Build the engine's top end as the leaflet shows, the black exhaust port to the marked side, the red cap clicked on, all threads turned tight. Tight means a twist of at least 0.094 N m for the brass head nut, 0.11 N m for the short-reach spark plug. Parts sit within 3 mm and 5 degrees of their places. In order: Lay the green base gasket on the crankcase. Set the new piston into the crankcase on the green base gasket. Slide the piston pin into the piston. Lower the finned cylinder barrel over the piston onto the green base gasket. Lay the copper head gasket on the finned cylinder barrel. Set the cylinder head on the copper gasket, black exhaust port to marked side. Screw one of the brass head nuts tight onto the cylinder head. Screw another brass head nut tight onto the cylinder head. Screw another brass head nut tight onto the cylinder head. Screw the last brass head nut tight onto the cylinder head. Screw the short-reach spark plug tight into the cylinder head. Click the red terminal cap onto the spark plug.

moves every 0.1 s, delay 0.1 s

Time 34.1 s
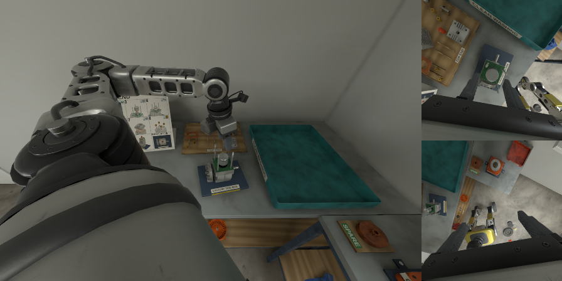C542 R593511232500600500559500420110e581481165 L515588341517598511537504407051e434537340 E553542

L511470534505471500500
L515489543505471499466e524493510
L516509546505474498500e522496509
L515523546505478498500e521501508
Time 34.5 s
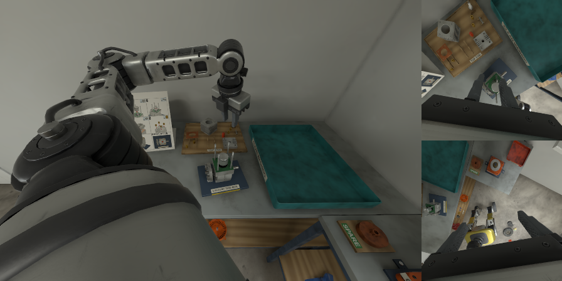C542 R593511232500600500559500420110e581481165 L521578356511597524572509431019e442534344 E553542

L514531543505482498500e520504507
L514533541505485497500e520505506
L515534540505486497500
L514534541505486497500
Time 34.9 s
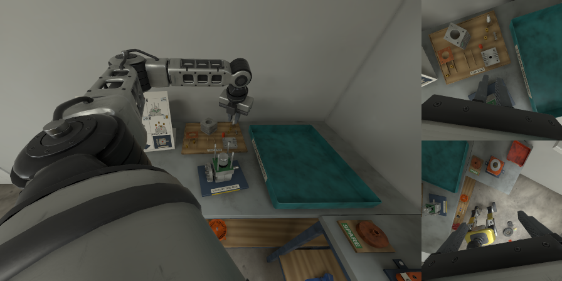C542 R594511232500600500559500420110e581481165 L527591375506595532588510454017e451534347 E553542

L514535541504486497500
L514535540504488497500
L514535539504490497500
L513536539504490497500
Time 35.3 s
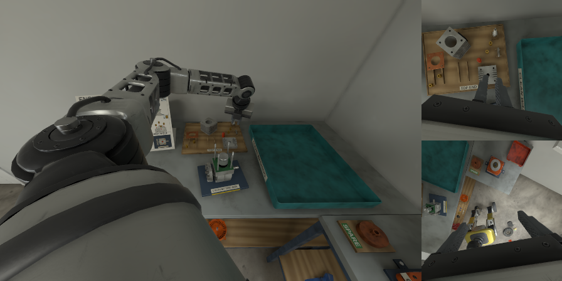C542 R593511232500600500559500420110e581481165 L534605393503592538596508474017e464539349 E553542

L513537539505489496500
L512536536505488496500
L510534531506487495500
L508530523505489496500
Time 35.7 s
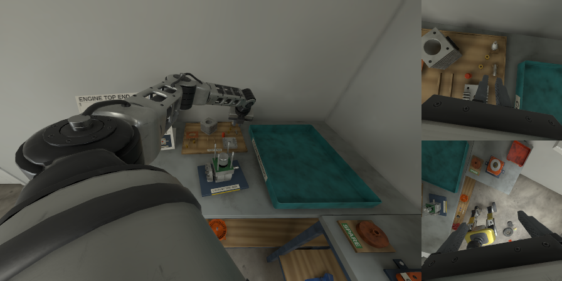C542 R593511232500600500559500420110e581481165 L540621409500590544600504493017e480547348 E553542

L505524514503493497500
L502515506502497498500
L500507502
hold
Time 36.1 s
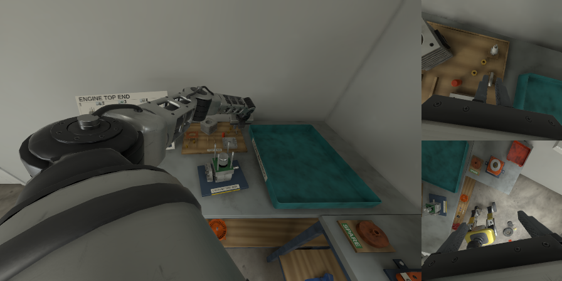C542 R593511232500600500559500420110e581481165 L541629414499588547600500503017e491555344 E553542

hold
hold
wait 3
L500510500500501500500
L501518500500502500500
